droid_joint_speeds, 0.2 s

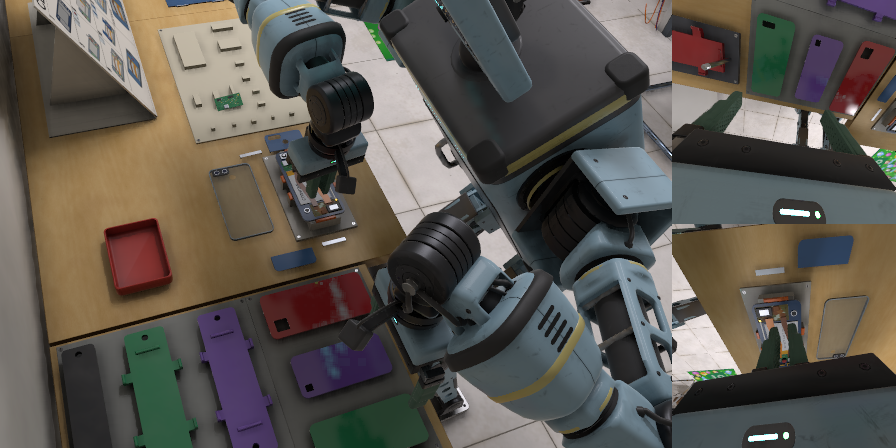R joints 140 12 -92 115 -74 93 4, 366 -16 76, 2 -14 -99, 99 14 0, 12. L joints 135 69 -74 123 110 -110 58, 391 327 152, 0 0 -100, 0 -100 0, 110. Torso joints 323. Base. Camera 654 612 867, -29 -55 -79, -93 35 9

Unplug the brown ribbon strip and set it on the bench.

[-0.18, 0.74, 0.14, 0.45, -0.16, -0.22, -0.45, 0.89, 0.00, 0.01, 0.00, 0.00, 0.00, 0.00, -0.01, 0.00, 0.000, 0.000, 0.000, 0.00]
